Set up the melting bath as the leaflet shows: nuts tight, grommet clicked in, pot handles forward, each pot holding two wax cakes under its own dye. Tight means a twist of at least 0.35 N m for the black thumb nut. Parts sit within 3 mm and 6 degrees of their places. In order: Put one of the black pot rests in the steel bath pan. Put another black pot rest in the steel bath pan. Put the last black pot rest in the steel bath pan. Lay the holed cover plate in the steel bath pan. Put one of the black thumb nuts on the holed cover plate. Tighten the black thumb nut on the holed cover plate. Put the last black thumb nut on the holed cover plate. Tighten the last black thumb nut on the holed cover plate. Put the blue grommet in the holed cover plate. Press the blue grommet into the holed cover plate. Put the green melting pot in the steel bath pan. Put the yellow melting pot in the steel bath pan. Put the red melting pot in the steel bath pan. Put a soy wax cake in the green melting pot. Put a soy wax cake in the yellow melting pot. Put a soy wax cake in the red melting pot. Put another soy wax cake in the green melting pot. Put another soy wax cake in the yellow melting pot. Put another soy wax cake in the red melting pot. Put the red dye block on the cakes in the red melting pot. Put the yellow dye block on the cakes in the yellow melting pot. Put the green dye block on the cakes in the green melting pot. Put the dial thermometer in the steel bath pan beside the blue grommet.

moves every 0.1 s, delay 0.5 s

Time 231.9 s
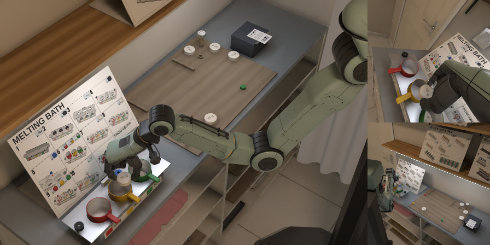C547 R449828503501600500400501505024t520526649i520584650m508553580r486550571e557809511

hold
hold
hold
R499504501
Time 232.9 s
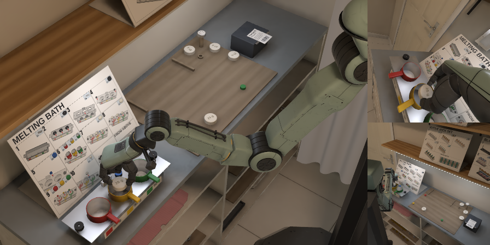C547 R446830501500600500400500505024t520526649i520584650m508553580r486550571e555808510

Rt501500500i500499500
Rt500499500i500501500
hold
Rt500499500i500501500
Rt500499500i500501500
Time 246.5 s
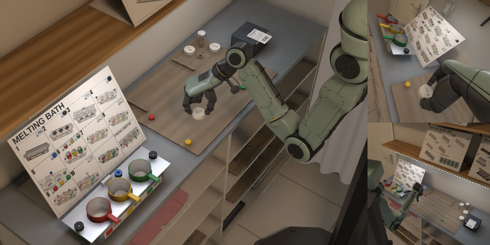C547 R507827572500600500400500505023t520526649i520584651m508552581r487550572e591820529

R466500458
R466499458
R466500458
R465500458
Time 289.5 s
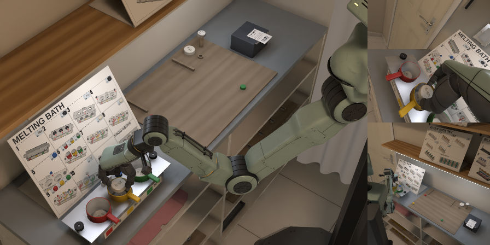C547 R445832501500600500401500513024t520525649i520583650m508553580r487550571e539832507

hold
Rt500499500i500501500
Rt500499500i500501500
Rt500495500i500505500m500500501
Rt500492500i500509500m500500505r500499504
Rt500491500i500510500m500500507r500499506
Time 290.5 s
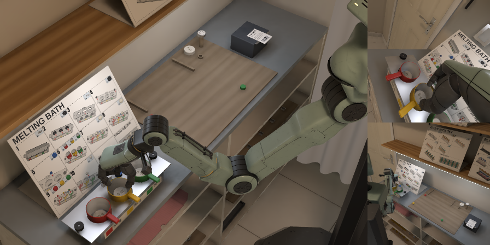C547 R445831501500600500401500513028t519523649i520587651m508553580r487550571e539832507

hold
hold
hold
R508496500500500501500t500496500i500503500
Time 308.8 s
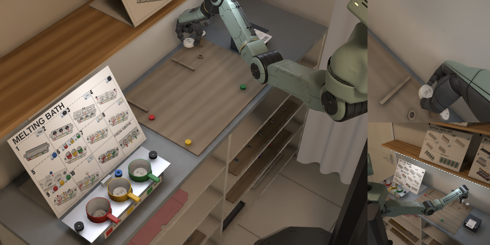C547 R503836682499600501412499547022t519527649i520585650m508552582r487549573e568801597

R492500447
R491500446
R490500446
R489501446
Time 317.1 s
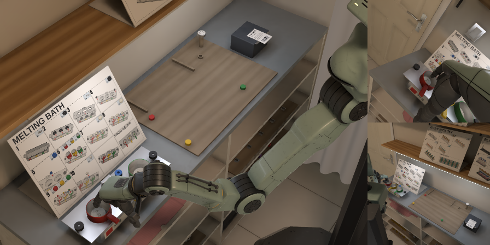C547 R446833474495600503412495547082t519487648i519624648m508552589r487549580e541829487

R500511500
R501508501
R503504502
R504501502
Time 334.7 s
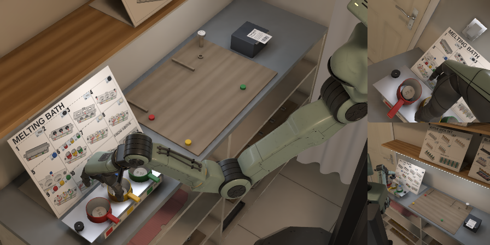C547 R437827494499600500412499547063t520499649i519611650m508552589r487549580e532822496

R523500550t500510500i500489500
R523500550t500509500i501489500
R523500550t500510500i500494500
R520500551t500499500i500498500
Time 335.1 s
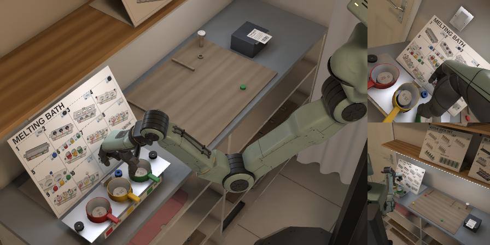C547 R447827515499600500411499547044t520512649i520598650m508552589r487549580e537830507

R517500552t500503499i500494499m500500498r500500498
R514500553t500501500i500498500m500500501r499500500
R511500553t500505500m500500501r500500501
R507500554t499500500i499500500r500500501
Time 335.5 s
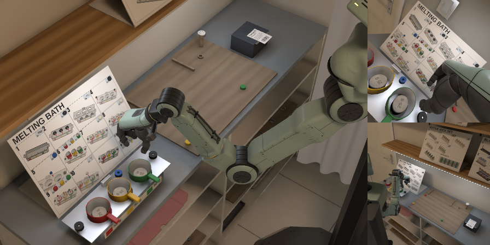C547 R458827537499600500411499546025t520524649i520584650m508552589r487549580e542834519

R503501554t500504499i500495499m500500498r500500498
R501504553t500502500i500501500m500501500r500500499
R500509549i500501500m500500501r500500501
R500514535r500500501
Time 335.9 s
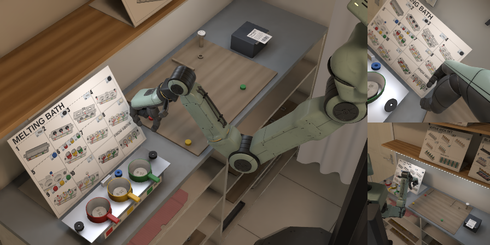C547 R466827560500600500411500546020t520527649i520581650m508552589r486548579e546836532

R500516520r500500501
R500511507
R500504501
hold
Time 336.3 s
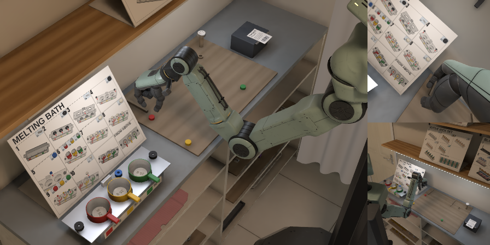C547 R468828583500600500411500546017t520530648i520580650m508552588r486548579e548833544

R500500500
hold
hold
hold
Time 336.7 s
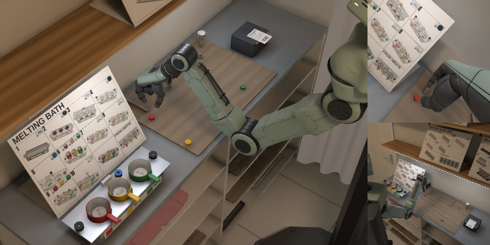C547 R468833591500600500411500546017t520531649i520582650m508552590r486548580e551834548

R500512500
R500524500
R500532500
R499533500
R500528500
R500518500
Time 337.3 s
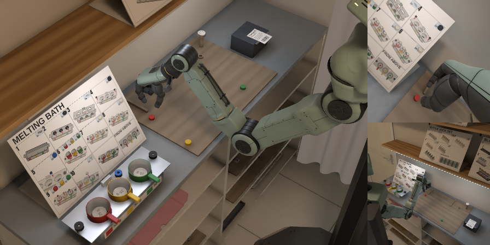C547 R468834591500600501412499547017t520531649i520582650m508552590r486548580e551834548

R500509500
hold
hold
Rt500504500i500497500
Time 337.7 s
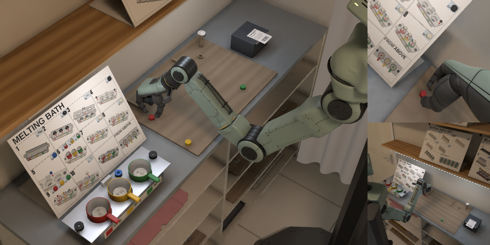C547 R468847591500600500412500547017t520531649i520582650m508552590r486548580e556839545

Rt500505500i500496500
Ri500495500
Rt500505500i501495500
Rt500505500i501495500
Ri501495500
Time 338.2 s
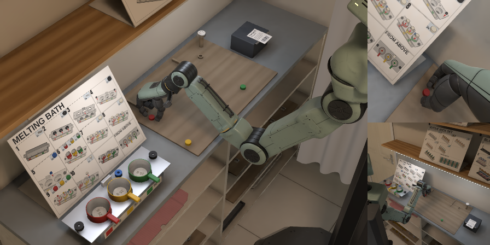C547 R468851591500600500412500547017t520531649i520581650m508552590r486548580e558840544

Rt500505500i500495500
Rt500501500i500499500
Rt500504499i500496499m500500499r500500499
Rt501508497i501492497m500500496r500500497
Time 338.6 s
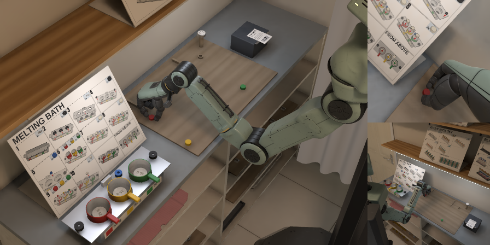C547 R468851591500600500412500547009t520536649i521577650m508552590r486548580e558840544

Rt501511497i502490497r500500496
Rm500500496
R500494500t501511497i502490497m500500496r500500497
R500481499i501490497m500500496r500500497
R500468497t500507498i500493498m500500496r500500497
R500460493t500506499i500494499m500500496r500501497
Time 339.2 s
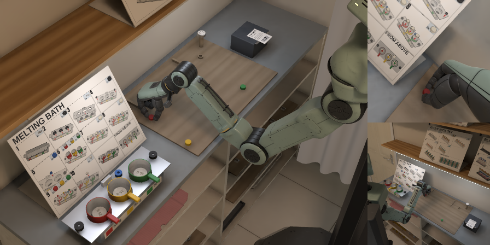C547 R468851591500600500412500547005t520538649i521574650m508552589r486549579e558840544

R500459485t500505499i500495499r500501497
R500462476499499499500t501506498i501494498m500501497
R500471465499498499500t501507498i501493498r500501498
R500482456500498500500t501509498i501492498m500501498r500501498
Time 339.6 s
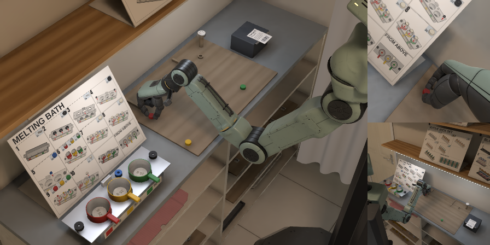C547 R468847591500600500412500547004t520539649i522573650m508552583r486549575e557839544

R499491450500498500500i501491498m500501498r500501498
R497497448500497499500t502510497i502490497r500501498
R494500448
R490501448499498499500m500500499r500501499
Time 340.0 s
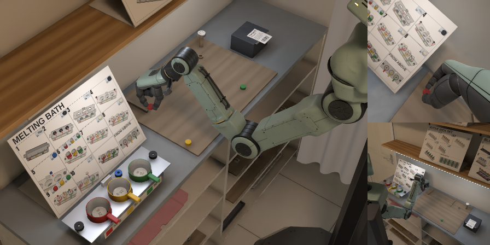C547 R468830585500600500411500546005t519539649i521573650m508553579r486550571e550834546

R486500449499497500500
R483500450500497500500
R481500451500497500500
R479500452
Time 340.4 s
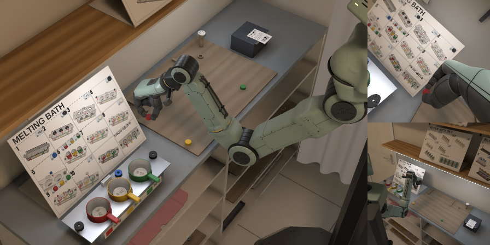C547 R467825564499600501410499543005t519539649i521573650m508554577r486551569e547835536

R478500453499498500500
R478500453499497500500
R478500453
R478499453500498501500
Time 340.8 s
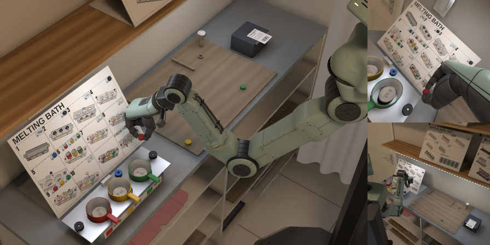C547 R461825542500600500408500540005t520539648i522573650m508554576r486552568e543835525

R479500453500497501500
R479501453
R479502454500498501500
R479502455500497501500
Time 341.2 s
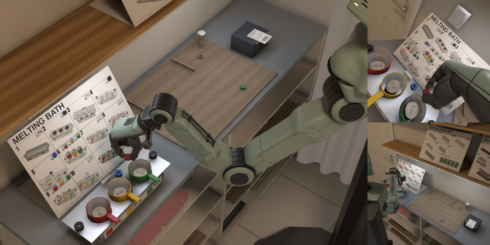C547 R451825521501600500407501537005t520539648i522573650m508554576r486552568e538831514

R482504462
R487507472499499501500
R492506484499499501500
R497503494
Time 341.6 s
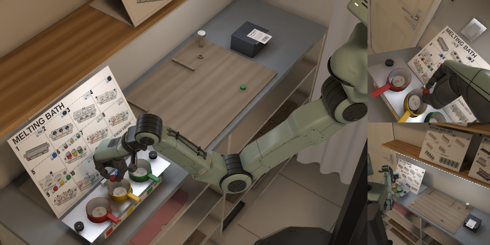C547 R441826500501600500406501534005t520539648i522573650m508554576r486552568e533826503

Rt501509498i500492497
Rt501505499i500495498
Rt501504499i500496499m500499502r500499502
Rm500499503
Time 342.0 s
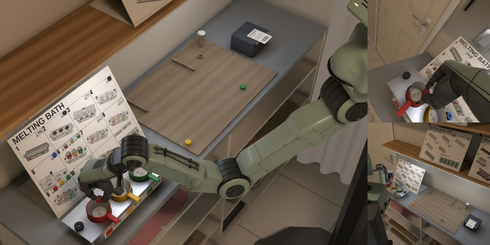C547 R433828483501600500405501531005t520539648i522573650m508554576r486552568e530820495

Rm500499503r500499503
Rm500500503
hold
hold
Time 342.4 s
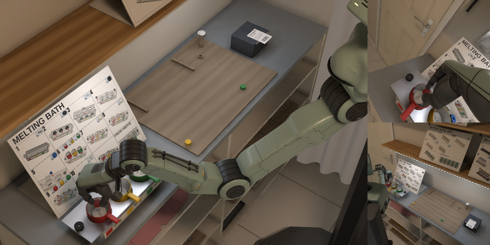C547 R432828482500600500405500531006t520539649i521573650m508554576r486552568e530820494

R500508500
R500516501
R500517501
R500513500
R500507500
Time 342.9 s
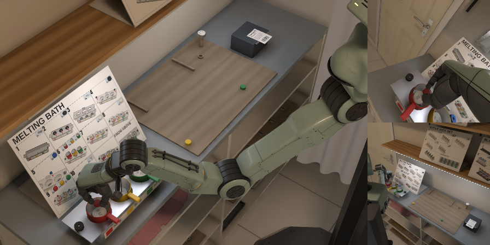C547 R432828482500600500405500531006t520539648i521574650m508553580r486551571e530820494

R500503500
hold
hold
Rt500503499i501496499
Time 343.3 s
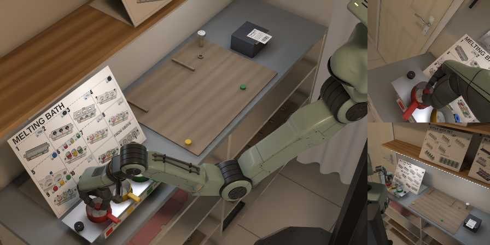C547 R432834482500600500405500531006t520539648i521574650m508553580r486551571e532822495

Rt500501500i500499500
Rt500499500i500501500
hold
Rt500499500i500501500
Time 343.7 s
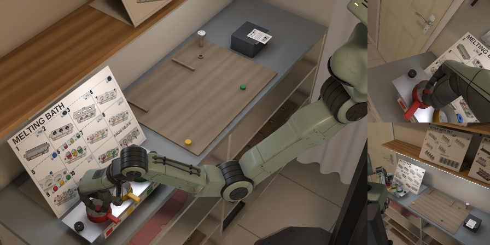C547 R432836482500600500405500531006t520539648i521574650m508553580r486551571e533823495

Rt500499500
Rt500498500i499502500
hold
Rm500500502r500499502
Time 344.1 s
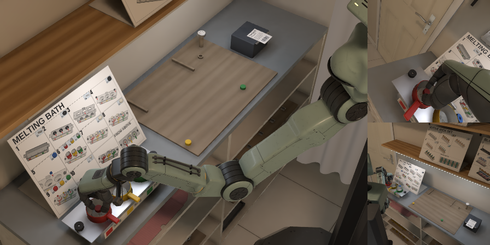C547 R432836482500600500405500531007t520538649i521575650m508553580r486551571e533823495

Ri500501500r500498505
R500498500m500500503r500499506
R500491500m500500503r500499506
R500484500t500499500
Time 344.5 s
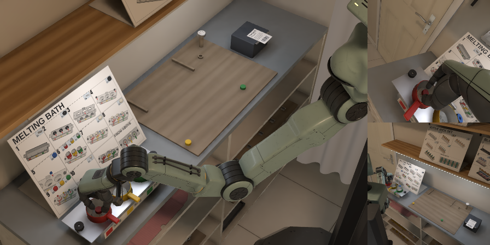C547 R432836482500600500405500531010t520536649i521576650m508553580r486551571e533823495

R500483500m500500503
R500485500r500500501
R500492500m500500503r500500501
hold
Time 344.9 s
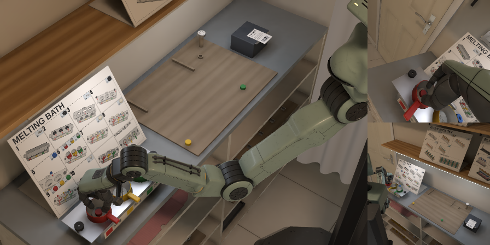C547 R432835482500600500405500531011t520536649i521578650m508553583r486549576e533823495

R500500500m499500502
Rm499500502
hold
hold
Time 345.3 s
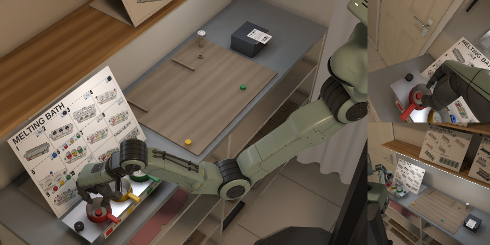C547 R432828482500600500405500531012t519535649i521578650m508553586r486548579e530820494

hold
R508497498t500497500i499503500
R515496495501500501500t500493500i499506499
R521499492501500502500t500490500i499509499
R525503491501500502500t500489500i499511500
R525506491501500502500t500489500i499512500
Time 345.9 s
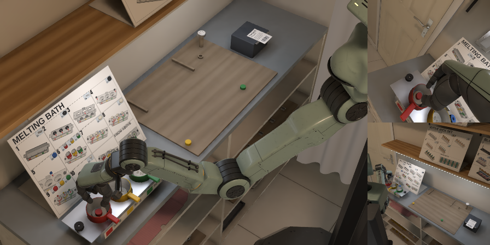C547 R432828482500600500405500531012t519535649i521578650m507553589r486548580e530820494

R523507491501500502500t500489500i499512500
R517510494t500488500i500511500
R511512496500500500500t500488500i500511500
R504509498t500488500i500511500
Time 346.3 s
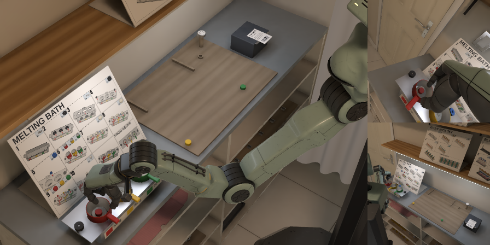C547 R439827479498600501405498531023t519527649i520584650m507553589r486548580e533823493

R501503500t500489500i500511500
Rt500489500i500511500
Rt500489500i500511500
Rt500489499i500511499
